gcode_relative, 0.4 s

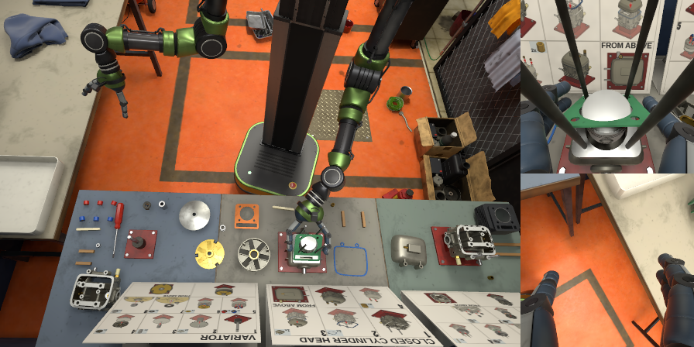R 363 -613 187, 34 -38 -86, -14 -92 36, 126, tips 0 -75 146, 12 74 147, -12 74 147. L 629 210 123, 87 25 -43, 24 -97 -8, 95, tips 0 57 145, 12 -56 147, -12 -56 146. Base. Camera 847 74 1080, -40 -8 -91, -29 95 4

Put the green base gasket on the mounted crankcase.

T2 G91 G1 X1.2 Y0.6 Z-7.7 A-0.3 B0.0 C0.3 S95.8
